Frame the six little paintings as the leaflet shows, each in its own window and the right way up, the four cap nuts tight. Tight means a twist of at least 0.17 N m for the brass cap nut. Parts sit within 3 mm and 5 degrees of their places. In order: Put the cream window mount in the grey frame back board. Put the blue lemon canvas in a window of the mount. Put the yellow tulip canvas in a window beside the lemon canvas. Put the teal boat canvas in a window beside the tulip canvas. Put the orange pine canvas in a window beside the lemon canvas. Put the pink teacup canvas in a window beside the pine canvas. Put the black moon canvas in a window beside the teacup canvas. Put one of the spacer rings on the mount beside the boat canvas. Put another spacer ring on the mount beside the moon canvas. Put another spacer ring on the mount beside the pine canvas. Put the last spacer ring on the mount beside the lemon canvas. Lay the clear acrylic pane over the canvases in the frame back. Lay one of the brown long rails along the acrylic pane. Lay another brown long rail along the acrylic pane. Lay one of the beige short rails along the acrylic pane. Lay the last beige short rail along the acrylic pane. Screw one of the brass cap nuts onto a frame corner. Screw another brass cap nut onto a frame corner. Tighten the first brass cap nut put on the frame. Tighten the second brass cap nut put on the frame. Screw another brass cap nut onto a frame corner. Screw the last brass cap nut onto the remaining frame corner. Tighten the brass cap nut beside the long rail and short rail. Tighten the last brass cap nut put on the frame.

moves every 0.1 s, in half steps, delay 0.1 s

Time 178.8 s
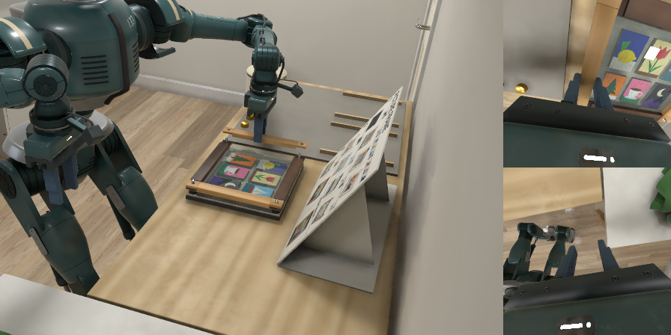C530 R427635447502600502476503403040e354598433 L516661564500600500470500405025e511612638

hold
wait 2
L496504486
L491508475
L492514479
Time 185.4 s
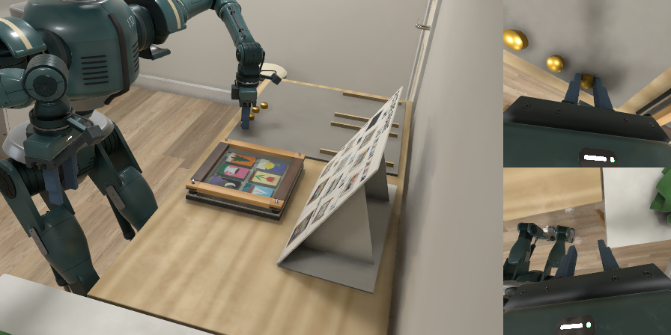C530 R427635447502600502476503403040e354598433 L506673606500600500507500400024e479593671

L501408496
L503404487
L507430457500502500500
L514462422500504500500
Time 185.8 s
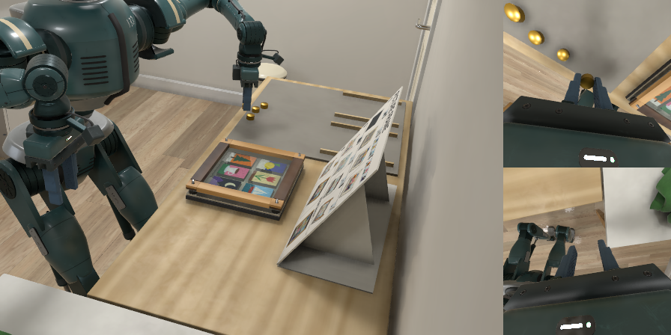C530 R427635447502600502476503403040e354599433 L507656605500600500507500400024e475593672

L518486398501504502500
L520496389500504500500
L519498387500504500500
L519500385500506500500e589534393
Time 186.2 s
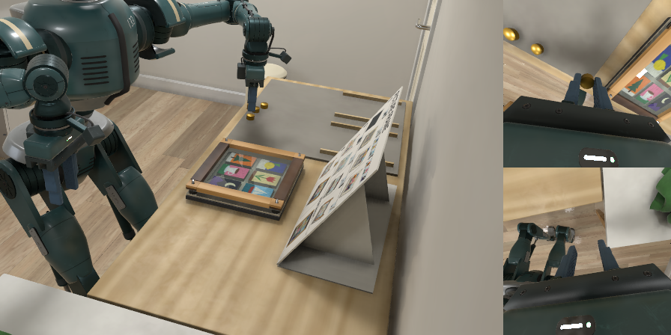C530 R427635447502600502476503403040e354599433 L510651586500600501504501400024e497603658

L517500386e574528389
L517500388499504498500e560524384
L517502388498506501500
L519500387498506499500
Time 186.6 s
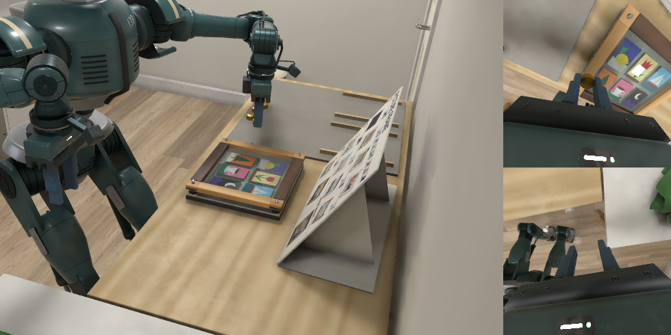C530 R427635447502600502476503403040e354598433 L514651561500600501501501400024e513610634

L519498387498506499500
L519500387
L519500387500504500500
L520500389500506500500
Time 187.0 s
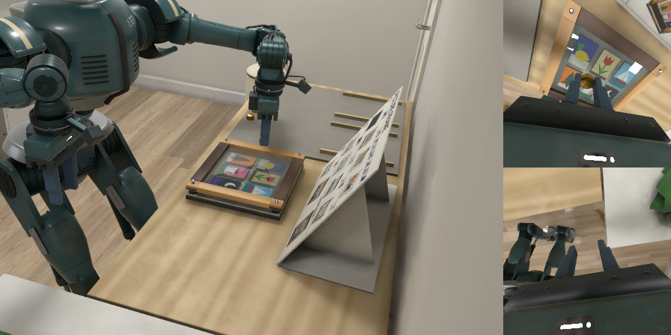C530 R427635447502600502476503403040e354598433 L518651537499600501497501400024e520612609

L520500389498506499500
L519500387498506499500
L520502391
L519506400499504498500
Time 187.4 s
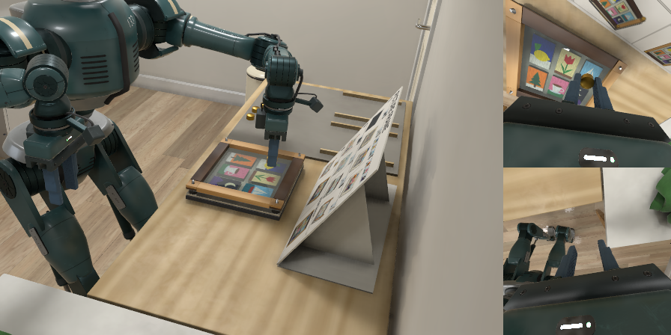C530 R427635447502600502476503403040e354598433 L523651509499600501493501400024e517610579

L515520432498504499500
L510532466e489502474
L506526490
hold
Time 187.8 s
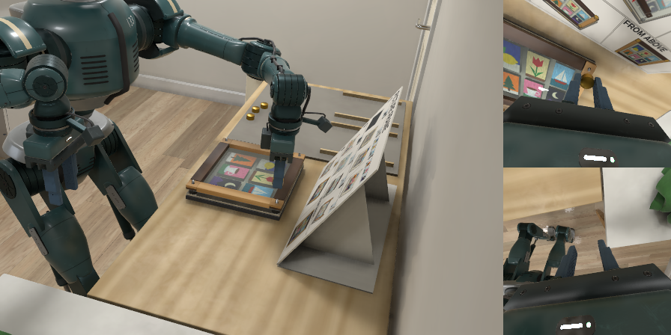C530 R427635447502600502476503403040e354598433 L525655497499600501491501400024e513610570

hold
hold
hold
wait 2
L502518499
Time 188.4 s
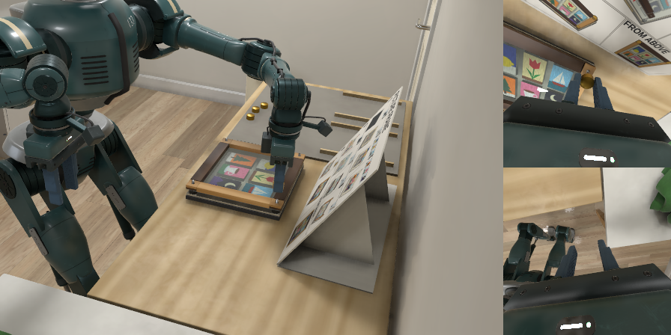C530 R427635447502600502476503403040e354598433 L525656497500600500491500400024e513610570

L501532498
L499534498
L499526498
L500522500
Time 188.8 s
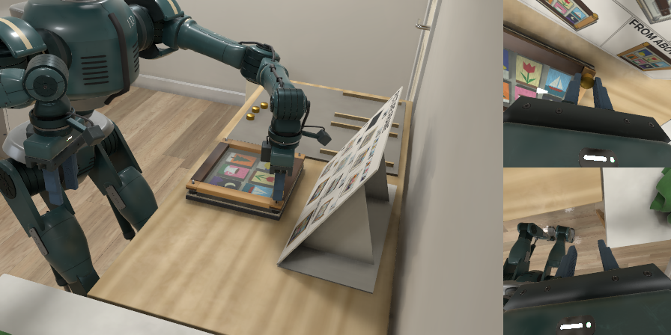C530 R427635447502600502476503403040e354598433 L525662497500600501491501400024e513612570

L500516500
L500508500
hold
L500504500502500499500
hold
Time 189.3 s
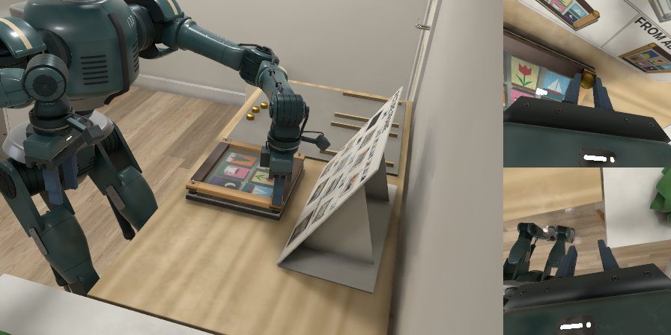C530 R427635447502600502476503403040e354598433 L525664497500600501491501400024e512614570

hold
L500504500500500500514
L500504500500500500510
hold
hold
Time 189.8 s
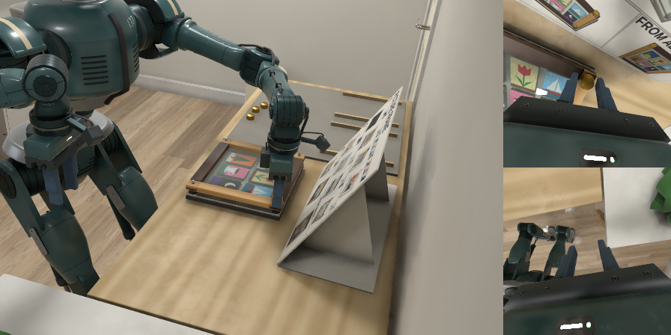C530 R427635447502600502476503403040e354598433 L525665496500600500491500400038e512614570

hold
hold
hold
hold
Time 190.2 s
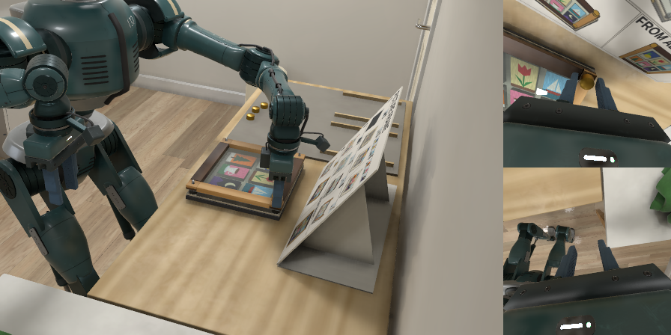C530 R427635447502600502476503403040e354598433 L525665496500600501491501400034e512614570

hold
L500476506500498500500
L499456519500494500500
L497460549500484500500
L492482579500474500507
